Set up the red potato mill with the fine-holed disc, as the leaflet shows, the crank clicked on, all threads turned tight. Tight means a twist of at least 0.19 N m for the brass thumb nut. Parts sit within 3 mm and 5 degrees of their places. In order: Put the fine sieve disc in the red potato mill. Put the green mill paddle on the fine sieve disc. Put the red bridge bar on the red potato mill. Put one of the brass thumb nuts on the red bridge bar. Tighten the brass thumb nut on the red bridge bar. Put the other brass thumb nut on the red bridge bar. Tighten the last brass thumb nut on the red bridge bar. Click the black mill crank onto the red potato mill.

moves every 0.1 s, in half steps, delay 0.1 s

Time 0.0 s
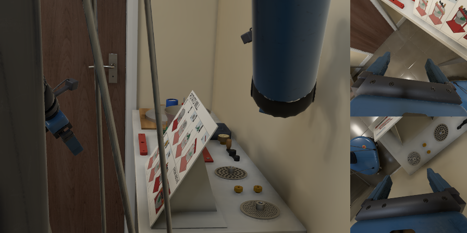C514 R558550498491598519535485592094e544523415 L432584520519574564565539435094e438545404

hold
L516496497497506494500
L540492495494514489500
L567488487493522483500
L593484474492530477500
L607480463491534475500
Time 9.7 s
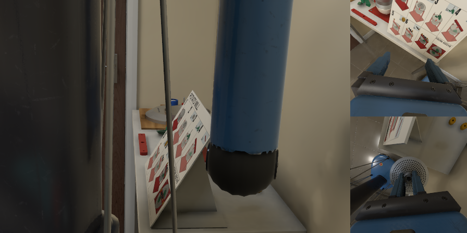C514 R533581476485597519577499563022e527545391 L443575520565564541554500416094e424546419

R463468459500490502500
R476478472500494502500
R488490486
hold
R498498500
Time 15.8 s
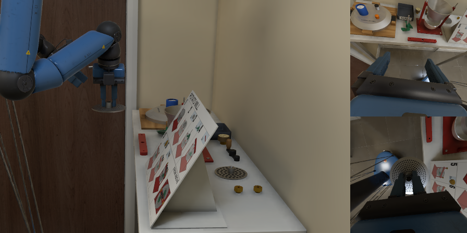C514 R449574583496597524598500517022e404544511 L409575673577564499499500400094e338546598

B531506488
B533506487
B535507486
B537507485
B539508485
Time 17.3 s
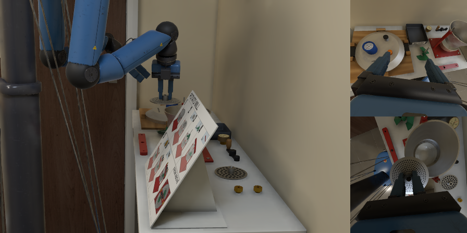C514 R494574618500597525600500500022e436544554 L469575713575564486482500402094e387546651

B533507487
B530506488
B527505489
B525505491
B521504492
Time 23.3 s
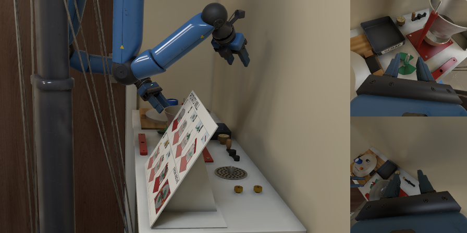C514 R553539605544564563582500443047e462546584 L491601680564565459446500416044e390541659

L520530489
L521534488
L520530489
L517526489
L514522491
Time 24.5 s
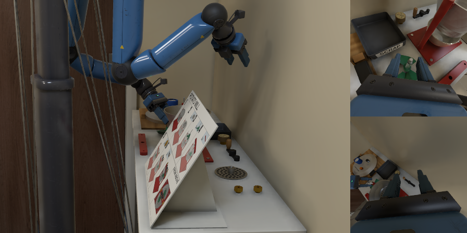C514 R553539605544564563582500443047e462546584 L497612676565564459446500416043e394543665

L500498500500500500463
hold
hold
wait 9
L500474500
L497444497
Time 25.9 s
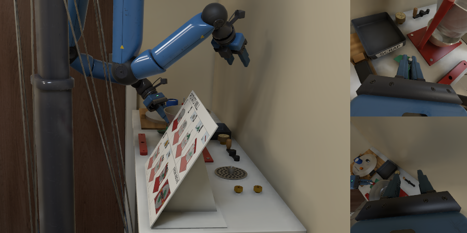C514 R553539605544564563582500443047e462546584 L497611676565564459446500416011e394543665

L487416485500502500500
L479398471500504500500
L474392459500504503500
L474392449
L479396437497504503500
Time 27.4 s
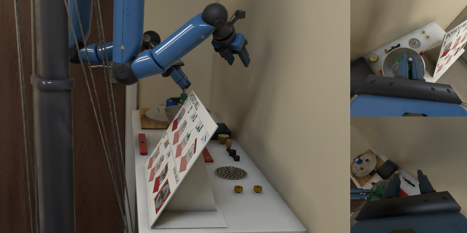C514 R553539605544564563582500443047e462546584 L512567630561564453439499421011e401545679

L507502499
hold
hold
hold
L500520500
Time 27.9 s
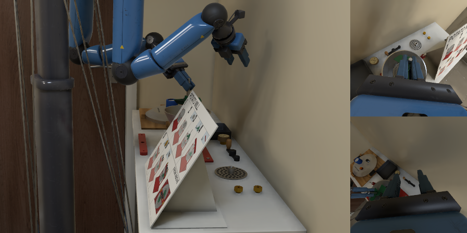C514 R553539605544564563582500443047e462546584 L515567629561564453439500421011e403545678

L501540502
L501550502
L500554500
L498548501
L498540501
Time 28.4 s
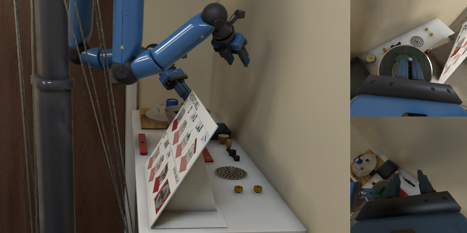C514 R553539605544564563582500443047e462546584 L515580629561564453439500421011e402545679

L500530500
L500520500
L500516500
L500516500
L500512500
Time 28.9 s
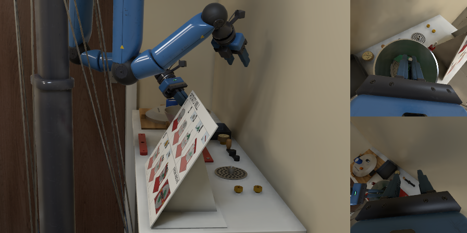C514 R553539605544564563582500443047e462546584 L515587629561564453439500421011e402545679

hold
hold
hold
L500498500500500500532
hold
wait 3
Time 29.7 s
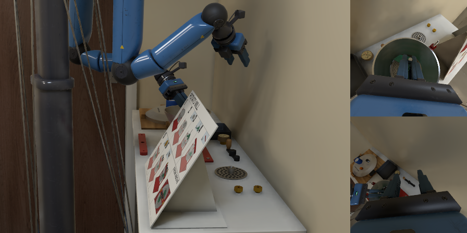C514 R553539605544564563582500443047e462546584 L515588629561564453439500421015e402545679

hold
hold
hold
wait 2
L493480504
L486458509500500500503
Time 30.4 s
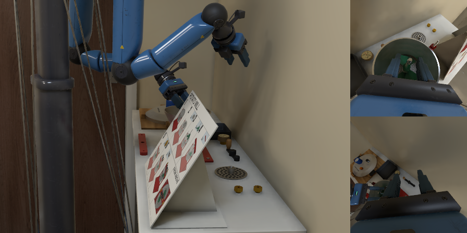C514 R553539605544564563582500443047e462546584 L515587629561564453439500421043e402545679

L482450512500502500500
L474452516501504502506
L451468525503514500500
L424492534507524499500
L407516538508534501500
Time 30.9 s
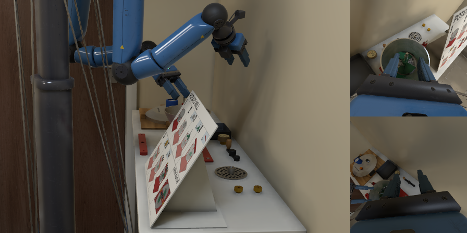C514 R553539605544564563582500443047e462546584 L505576634557565450433502425049e395544680

L400536538508540501500
L404558532507544502500
L415578523505546503500
L433594513505546506500
L451602506506542508500
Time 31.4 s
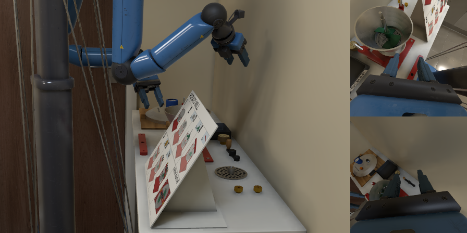C514 R553539605544564563582500443047e462546584 L480591643534569436410504457049e381540673

L466594502505536506500
L472580500502530506500
L480558501504522505500
L487538500503514503500
L494520499501508502500
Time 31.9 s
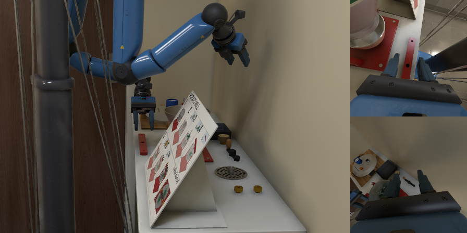C514 R553539605544564563582500443047e462546584 L472613643511573432401501484049e390543672

L497506500
hold
hold
hold
L501518489501500502500
L504534476
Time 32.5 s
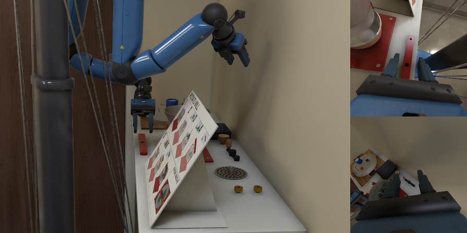C514 R553539605544564563582500443047e462546584 L471614643509573432401500487049e392543673

L505536475
L504532479
L502528483
L501524486
L501514492
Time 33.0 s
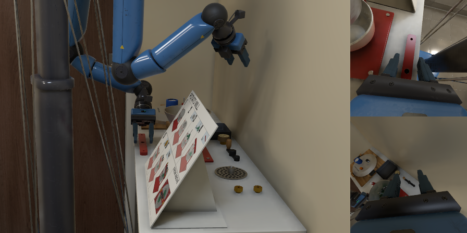C514 R553539605544564563582500443047e462546584 L472623637508573432401499487049e396544675

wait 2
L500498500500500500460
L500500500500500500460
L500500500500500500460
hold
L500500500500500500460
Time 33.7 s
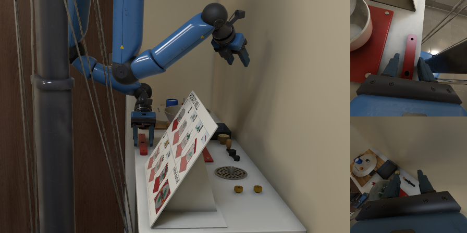C514 R553539605544564563582500443047e462546584 L473625636509573432401500487045e397544676

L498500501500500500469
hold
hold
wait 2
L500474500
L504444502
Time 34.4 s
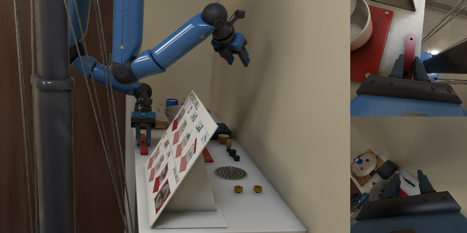C514 R553539605544564563582500443047e462546584 L472625636509573432401499487027e397544676

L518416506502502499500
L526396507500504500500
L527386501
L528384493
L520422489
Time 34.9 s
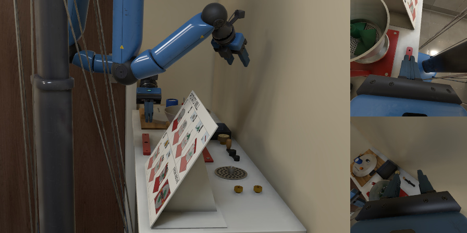C514 R553539605544564563582500443047e462546584 L478598637508574433401500488000e394544675

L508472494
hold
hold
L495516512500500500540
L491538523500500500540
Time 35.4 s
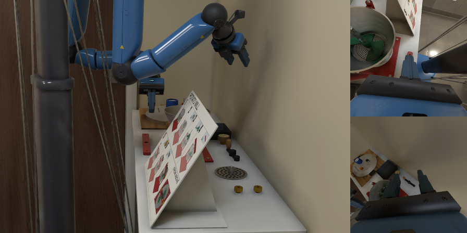C514 R553539605544564563582500443047e462546584 L479592636508573433401500488000e395544676

L487558534500500500540
L483568540500500500540
L484568537500500500540
L487558531502500499536
L491542523
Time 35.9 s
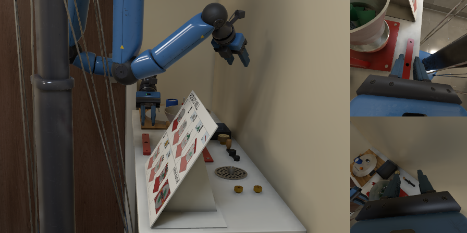C514 R553539605544564563582500443047e462546584 L475609646508573432401500489035e395544673

L493528516500500500500
L498514510
L500506503
hold
hold
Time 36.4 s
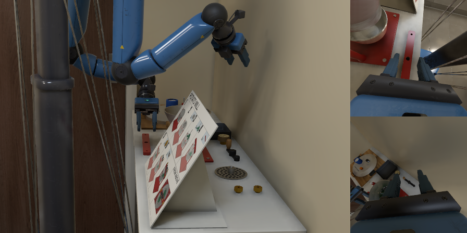C514 R553539605544564563582500443047e462546584 L474614649508573432401500489049e396544672

hold
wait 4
L501518492
L503536482
L502538480
L502532480
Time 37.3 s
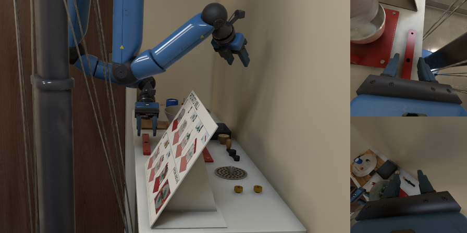C514 R553539605544564563582500443047e462546584 L475619646508573432401500489049e398544673

L502528483
L501522486
L501512492
hold
hold
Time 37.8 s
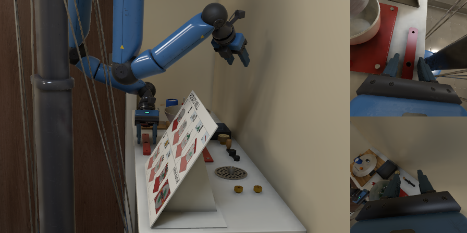C514 R553539605544564563582500443047e462546584 L475625642508573432401500489049e400545674

L498500501500500500460
L498500501500500500460
L500500500500500500460
hold
L500498500500500500462
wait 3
